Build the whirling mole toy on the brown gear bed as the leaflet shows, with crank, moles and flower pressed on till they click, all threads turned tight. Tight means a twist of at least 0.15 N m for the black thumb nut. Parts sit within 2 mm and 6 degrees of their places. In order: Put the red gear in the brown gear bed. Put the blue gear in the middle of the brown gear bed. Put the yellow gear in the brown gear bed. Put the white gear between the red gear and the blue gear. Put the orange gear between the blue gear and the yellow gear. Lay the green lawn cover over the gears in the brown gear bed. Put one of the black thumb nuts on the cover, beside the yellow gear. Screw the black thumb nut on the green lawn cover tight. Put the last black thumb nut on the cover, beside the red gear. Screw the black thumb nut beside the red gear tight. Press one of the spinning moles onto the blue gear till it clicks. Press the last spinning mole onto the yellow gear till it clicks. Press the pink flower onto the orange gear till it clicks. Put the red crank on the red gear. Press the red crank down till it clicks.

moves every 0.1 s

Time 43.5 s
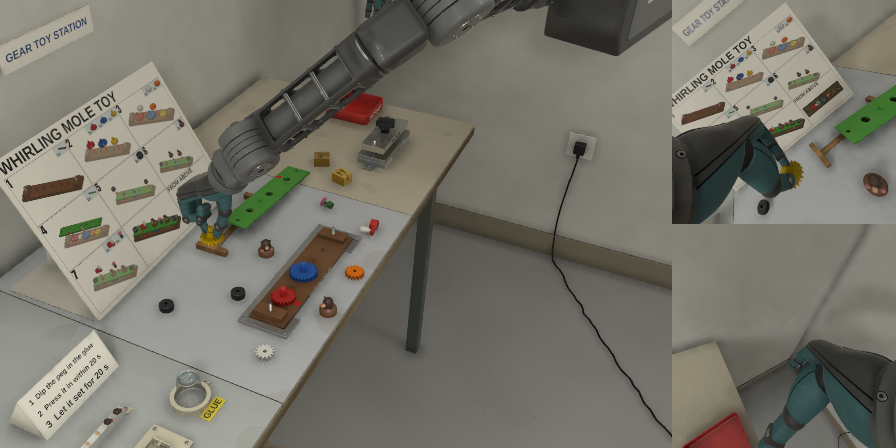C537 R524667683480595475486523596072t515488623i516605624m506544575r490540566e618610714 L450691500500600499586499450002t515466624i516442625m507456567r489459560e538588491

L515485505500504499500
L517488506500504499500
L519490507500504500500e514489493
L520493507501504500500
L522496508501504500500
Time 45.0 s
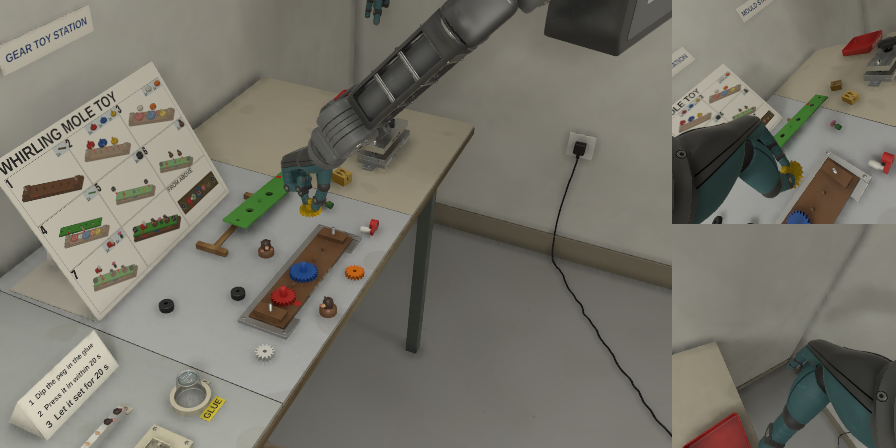C537 R524667683480595475486522596072t515488623i516605624m506544575r490540566e618610714 L492688515500600499568499427002t515466624i516442625m507456567r489459560e563572483

L513513505500503499500
L509516504500504499500
L506519503500504500500
L504522501500503500500e498520495
L502525500500502500500
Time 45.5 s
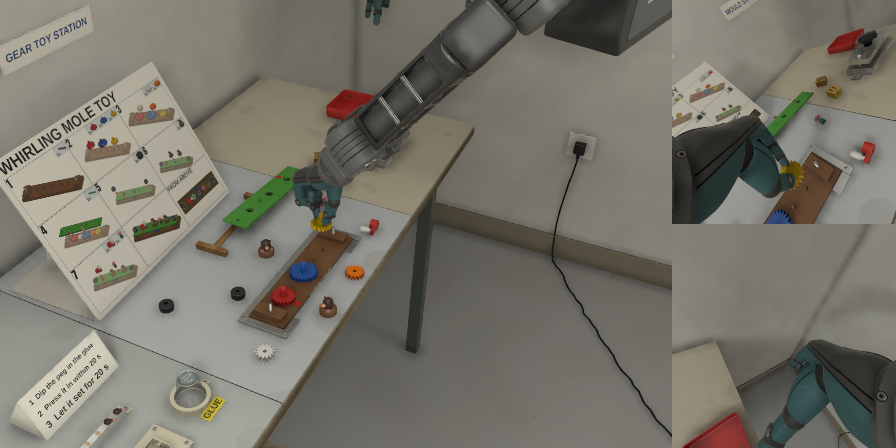C537 R524667683480595475486522596072t515488623i516605624m506544575r490540566e618610714 L496698516501600499563499423002t515466624i516442625m507456567r489459560e563579481

L500526500500502500500
L500522500
L500516500
L500508500
hold
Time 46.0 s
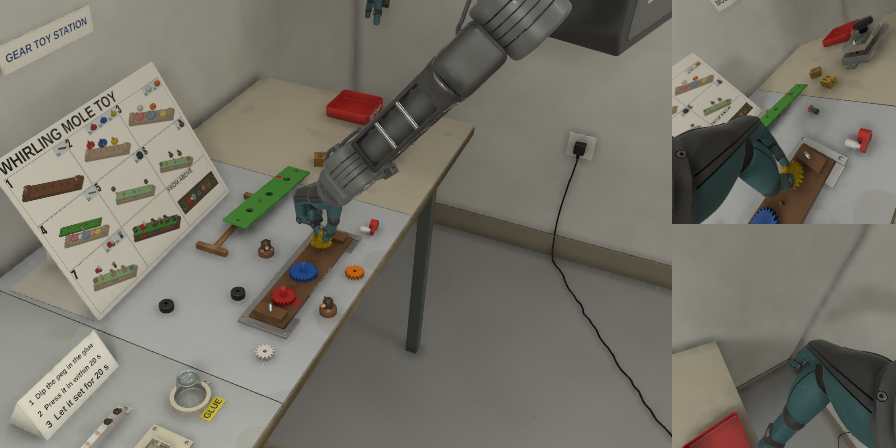C537 R524667683480595475486522596072t515488623i516605624m506544575r490540566e618610714 L496706516501600499562499422002t515466624i516442625m507456567r489459560e560587480

L500500500
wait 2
L500500498
L501500497
L502500496501500501500
L501500496
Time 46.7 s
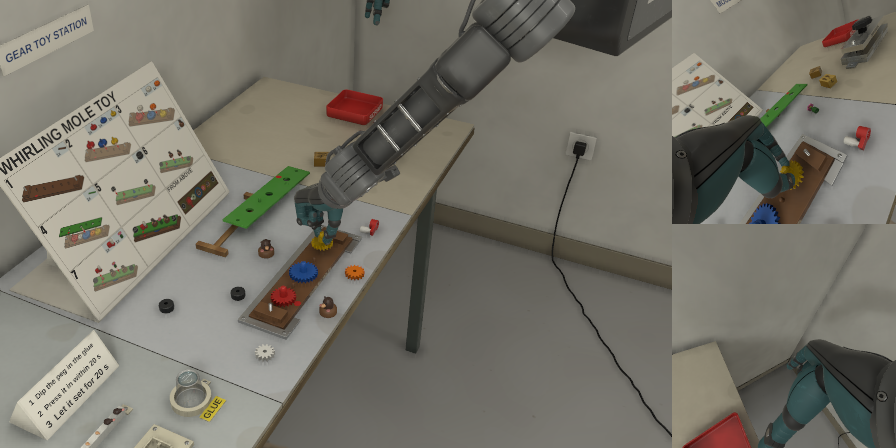C537 R524667683480595475486522596072t515488623i516605624m506544575r490540566e618610714 L497706515500600500562500422002t515466624i516442625m507456567r489459560e561587480

L501502497
L500504499500499500500
L500505500
L500506500
L500506500
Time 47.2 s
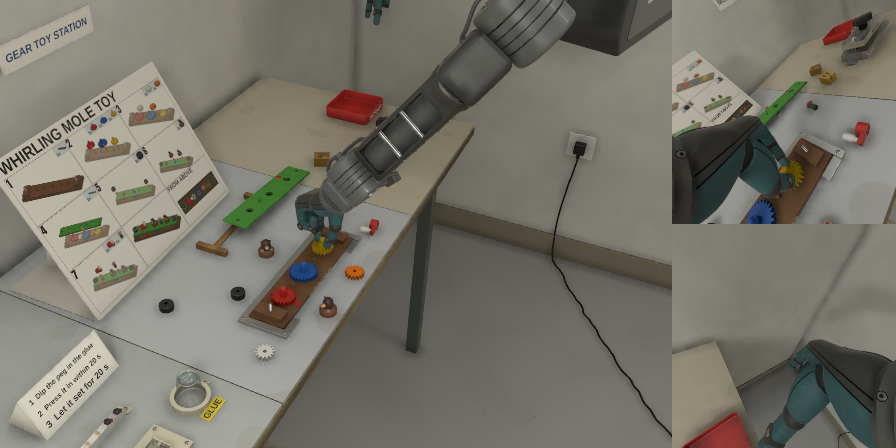C537 R524667683480595475486522596072t515488623i516605624m506544575r490540566e618610714 L497709514500600500563500422002t515466624i516442625m507456567r489459560e562589479

L499505500
L499503500
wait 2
Lt500497500i500502500
L500500500t499500500i500499500
Lt500502500i500498500
L500499501t500502500i500497500
